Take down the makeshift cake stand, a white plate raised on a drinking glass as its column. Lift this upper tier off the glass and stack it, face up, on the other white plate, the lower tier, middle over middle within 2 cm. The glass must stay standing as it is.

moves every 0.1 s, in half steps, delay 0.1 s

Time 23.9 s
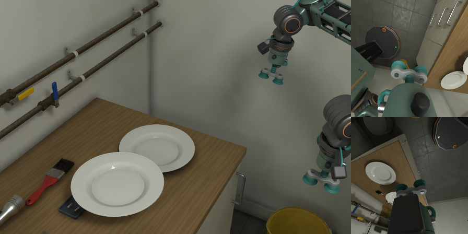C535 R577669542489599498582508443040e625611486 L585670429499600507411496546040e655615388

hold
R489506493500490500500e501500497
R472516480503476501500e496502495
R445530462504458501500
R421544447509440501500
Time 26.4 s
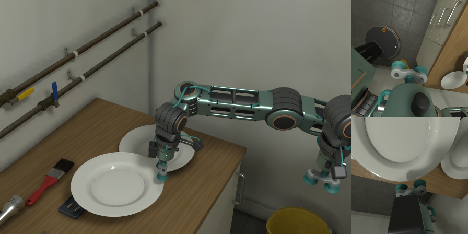C535 R496716488488599499494500600040e577667497 L585670429499600507411496546040e655614388

R490528501500502500460
R486538503
R482540504500500500500
R484532501
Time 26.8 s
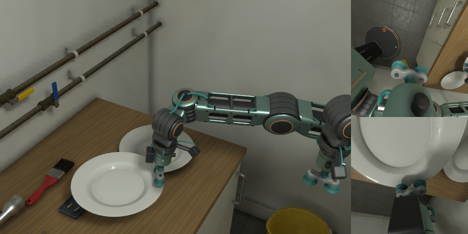C535 R493723488488599500495500600000e576671497 L585670429499600507411496546040e655614388

R487522500
R491514499
R495514498
R497510499
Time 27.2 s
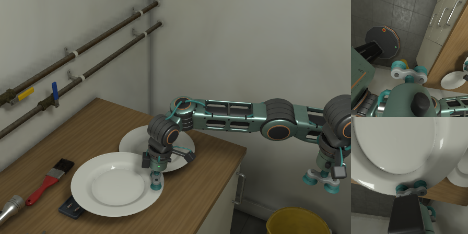C535 R491727488488599499495500600000e575676498 L585670429499600507411496546040e655614388

hold
R500488500
R502474499e503488503
R504460501e506476504
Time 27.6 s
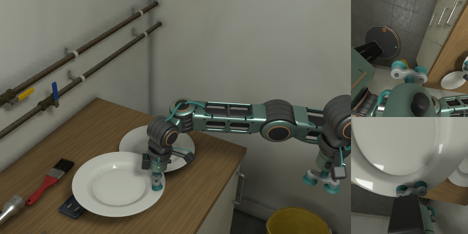C535 R491727488490600500495499600000e574677498 L585670429499600507411496546040e655614388

R504452501e508468504
R509452501e507464502
R511456501
R504470501
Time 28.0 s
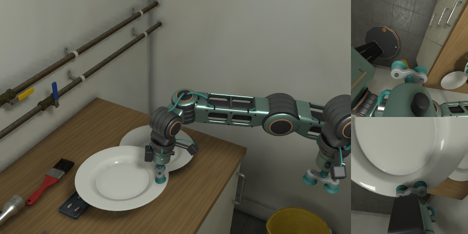C535 R494719488491600500495499600000e575672498 L585670429499600507411496546040e655615388

hold
hold
R494494500497500510500
R494494500498500511500
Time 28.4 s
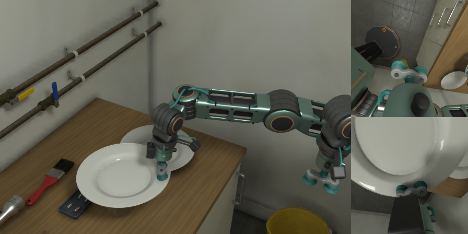C535 R495718488491600500495500600000e576669498 L585670429499600507411496546040e655614388

hold
R496492499499500509500
hold
R494494500
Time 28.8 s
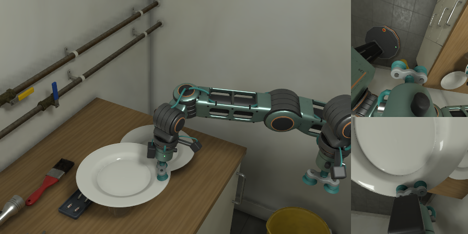C535 R495717488489599500495500600000e576668498 L585670429499600507411496546040e655614388

R495494504
R501494523497504510500
R509492545497508510500
R519492574498514507500
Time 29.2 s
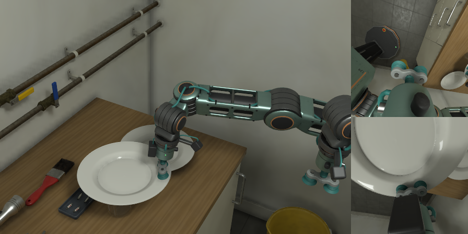C535 R496718491488599499496500600000e577667498 L585670428499600507411496546040e655614388

R528494594499518504500
R529492604499520504500e513456514
R529494604499520504500e517452511
R529502604500520506500e514460510
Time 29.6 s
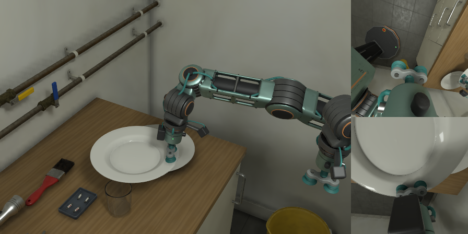C535 R502718511489599500509501600000e579661502 L585670429499600507411496546040e655614388

R532512601500518506500e509474508
R530526595501518508500e501488508
R529542590501516508500e497500510 Le496492495
R527558584500516506500e491514510
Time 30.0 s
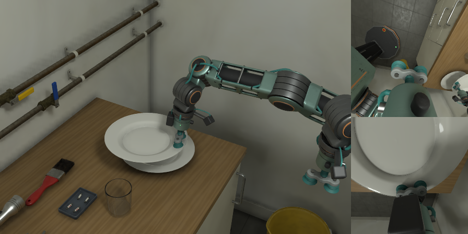C535 R509723532489599501522502597000e581657506 L585670429499600507411496546040e656615388

R524564576502514506500e487522513
R521558561502512506500e491524510
R514540542501508508500e492514507
R506518519e495504498
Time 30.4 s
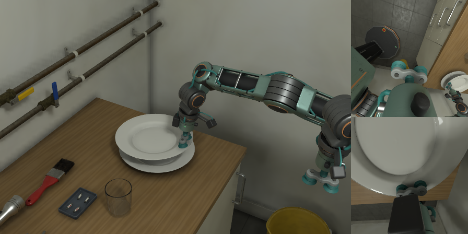C535 R513736546490599501532502595000e579662510 L585670429499600507411496546040e655615388

R502502506503500508500e496496493
Re499494492
hold
R499494498503500508500
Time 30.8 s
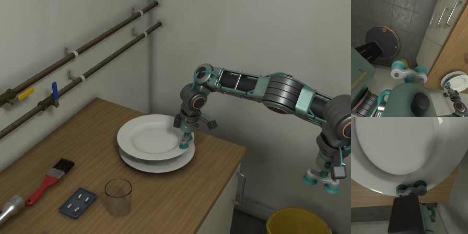C535 R514737548489599502532502595000e579664511 L585670429499600507411496546040e655615388

hold
hold
hold
R498496501
hold
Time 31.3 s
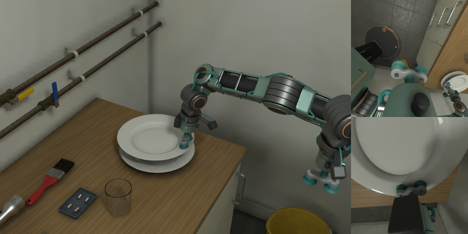C535 R514737548489599502532501595000e579663510 L585670429499600507411496546040e655615388

R496496501
hold
hold
hold
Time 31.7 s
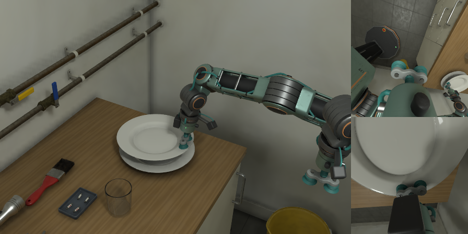C535 R514737548489599502532501595000e579664510 L585670429499600507411496546040e655615388

R501512497502500506500
R505530496
R506542494501500504500
R505540496
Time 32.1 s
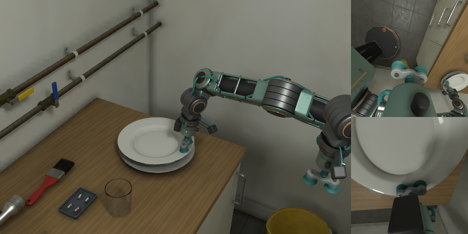C535 R515742548490599503532501595000e578665509 L585670429499600507411496546040e655615388

R503530497502500506500
R502518499
R499506498
hold
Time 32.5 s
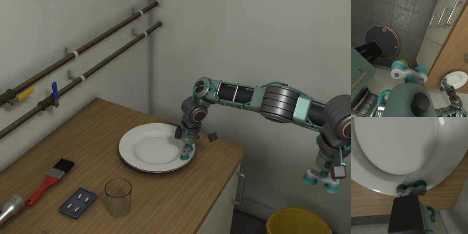C535 R515748547489599503533500595000e577669507 L585670429499600507411496546040e655615388

hold
R500500500
R500504500499500498530
hold
hold
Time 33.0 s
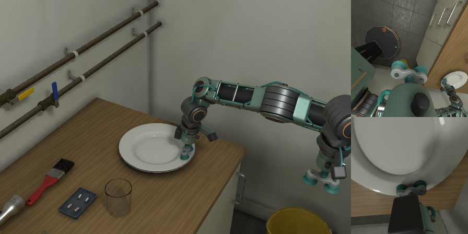C535 R515748547491600503533500594000e577669508 L585670428499600507411496546040e655615388

hold
R500496500
R502478499501498502500
R506458498501498504500
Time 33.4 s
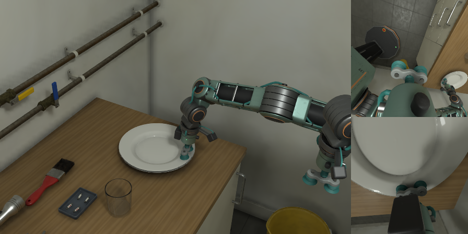C535 R515749547491600503533500594040e577669508 L585670429499600507411496546040e655615388

R513442494505500513500
R520436491508500523500
R524442490512500530500
R525452492514500533500
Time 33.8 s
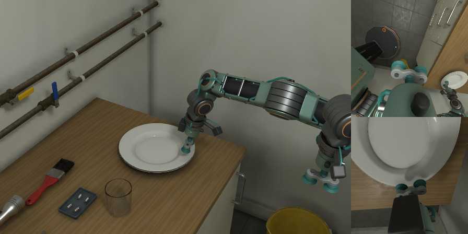C535 R518738546482598505532501595040e579660499 L585670429499600507411496546040e655615388

R523458492512500536500
R523458492512502536500
R523458492512502534500
R525458492514500533500
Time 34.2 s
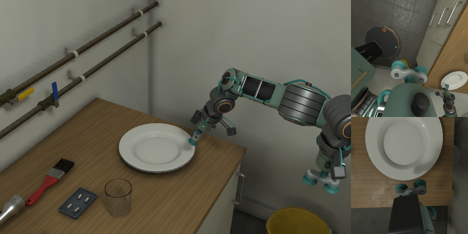C535 R522728545457589514532501595040e584653481 L585670429499600507411496546040e655615388

R523458492514500535500
R523460492512500534500
R519466494509500526500e516492465
R514476497506500519500
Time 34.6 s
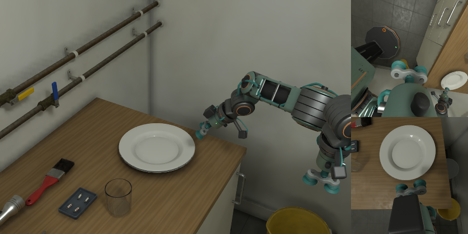C535 R527720543436574522532500595040e589648471 L585670429499600507411496546040e655615388

R506488498504500511500
R502498499
hold
hold
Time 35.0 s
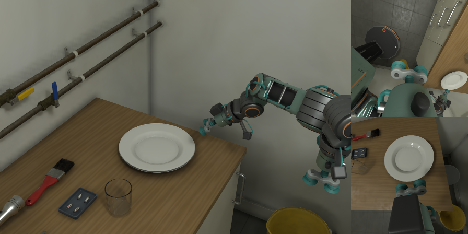C535 R529716542429567524532500595040e590648468 L585670429499600507411496546040e655615388

hold
hold
R502500499
hold
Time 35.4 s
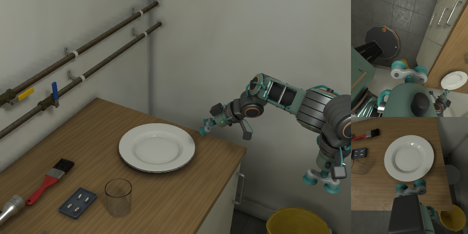C535 R529716542430567524532500595040e590648468 L585670429499600507411496546040e655615388

hold
hold
hold
hold
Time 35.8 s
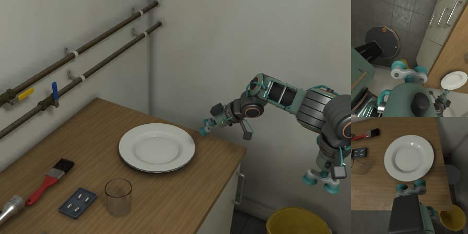C535 R529717542430567524532500595040e590648468 L585670429499600507411496546040e655615388

done
